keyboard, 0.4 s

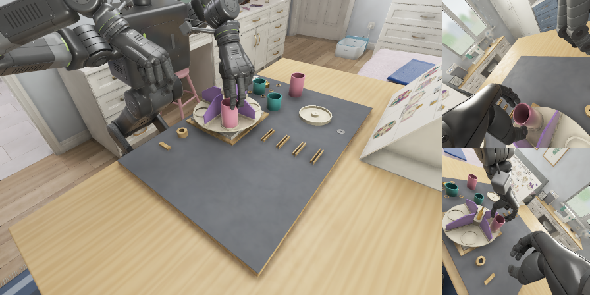R -165 263 530, 0 100 0, 96 0 -28, 15, tips 15 32 124, 24 62 125, 7 62 126, -10 41 66, -21 39 59. L 12 328 578, -2 100 -1, -33 1 94, 47, tips 15 -15 124, 24 -77 126, 7 -77 125, -10 -43 56, -22 -42 50. Base. Camera 1341, -3 66 75, 100 5 0

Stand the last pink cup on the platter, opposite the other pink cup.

L> d65 r12 w57 q7 z21 thumb 0 6 0 index 0 -7 0 middle 0 -7 0 ring 0 2 6 little 0 2 7
